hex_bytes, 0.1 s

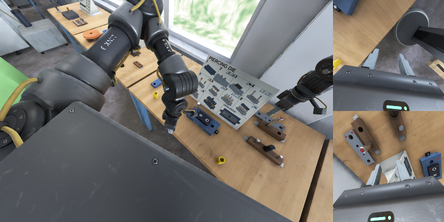R 543 481 294, 0 100 0, -88 0 -48, 42. L 28 525 235, 0 100 0, -28 0 -96, 54. Base. Camera 676, 0 85 53, 100 0 0

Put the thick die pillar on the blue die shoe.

8857258118008008009EF80080080080080080082E800800800
